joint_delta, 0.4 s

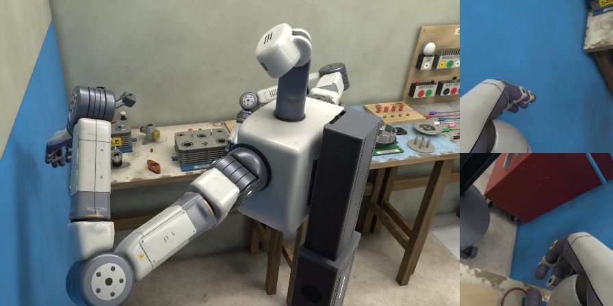R joints 91 79 -113 115 125 -59 -107, 375 -272 29, 20 16 -97, -51 86 4, 5, tips 17 32 106, 18 62 108, 6 44 74, -10 40 66, -21 39 60. L joints 24 81 27 127 92 -106 32, 366 389 339, 0 0 -100, -100 4 0, 96, tips 15 12 123, 21 -106 124, 4 -106 125, -13 -107 122, -28 -104 102. Torso joints 654. Base. Camera -361 863 879, 48 -71 -52, -82 -58 3

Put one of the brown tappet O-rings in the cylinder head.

R511492477494504511490501t500500500i500500500m500500500r500500500l500500500 L500501499499500501500500 B500500500
